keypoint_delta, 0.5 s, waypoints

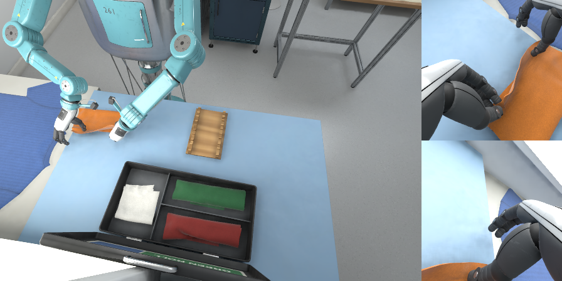R -546 809 438, -6 99 -9, -58 -11 -81, 70, tips 15 4 125, 21 89 126, 4 89 125. L -363 795 471, -29 70 65, 50 -46 73, 1, tips 15 -41 122, 21 -57 124, 4 -58 124. Base. Camera 1683, 3 89 46, 100 -3 0

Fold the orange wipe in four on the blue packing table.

R500500500503501504498500496t500500500i500500500m500500500 L513471493510494512489515476t500515502i500489501m500490501 B500500500
